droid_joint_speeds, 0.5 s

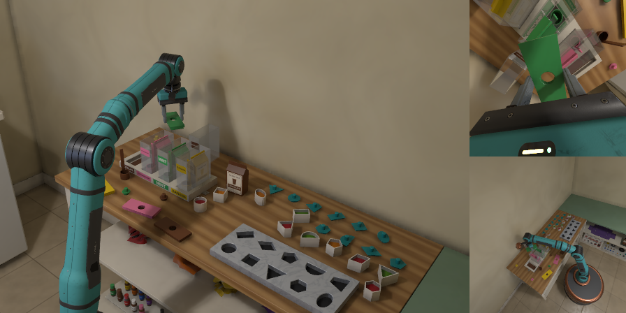R joints -39 13 71 0 96 -40, 625 450 236, 0 1 -100, -98 19 0, 57. Base. Camera -104 -1220 1103, 45 74 -50, 86 -51 2

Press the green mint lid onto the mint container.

[0.08, -0.17, 0.23, 0.00, -0.05, 1.25, 0.57, 0.000, 0.000, 0.000]
